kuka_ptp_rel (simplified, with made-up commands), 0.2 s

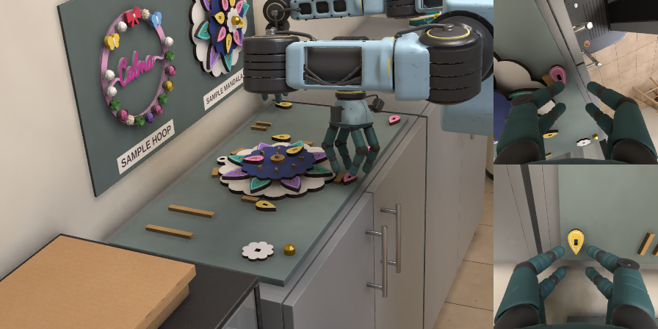R joints 73 32 -72 45 -107 80 97, 639 -330 53, 12 1 -99, -6 100 0, 30, tips 18 -23 131, 19 23 132, -19 23 131, -19 -23 131. L joints 89 11 -105 110 -89 90 -104, 309 20 62, -7 26 -96, -91 37 17, 31, tips 18 23 131, 19 -24 131, -19 -23 131, -19 23 131. Torso joints 675. Base. Camera -179 1299 747, 44 -78 -44, -89 -45 -9

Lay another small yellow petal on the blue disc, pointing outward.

R: PTP_REL {A1 -0.20, A2 -0.14, A3 -0.03, A4 -0.26, A5 -0.02, A6 -0.28, A7 -0.10}
R: GRIP(30.2)
L: PTP_REL {A1 -0.20, A2 -0.12, A3 -1.09, A4 -0.20, A5 -0.52, A6 -1.01, A7 -0.04}
L: GRIP(30.7)
SET_torso({t1 2.4})
